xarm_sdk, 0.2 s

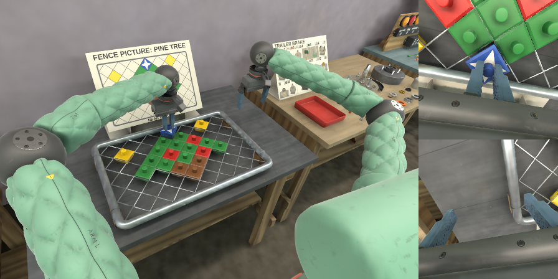R 658 -521 151, 0 0 -100, 25 97 0, 110. L 807 -206 85, 0 0 -100, 22 98 0, 16. Base. Camera 142 245 710, 53 -55 -65, -67 -73 7
right.set_servo_cartesian([658.3, -520.5, 151.2, -179.9, 0.1, 165.8])
right.set_gripper_position(850)
left.set_servo_cartesian([807.1, -205.6, 85.1, 179.9, -0.3, 167.3])
left.set_gripper_position(125)
base.move(0.0, 0.0, 0.0)

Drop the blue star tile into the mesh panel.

right.set_servo_cartesian([659.3, -520.6, 150.3, -179.9, 0.0, 165.8])
left.set_servo_cartesian([807.9, -204.8, 66.4, 180.0, -0.2, 167.3])
left.set_gripper_position(2)
base.move(0.0, 0.1, 0.0)
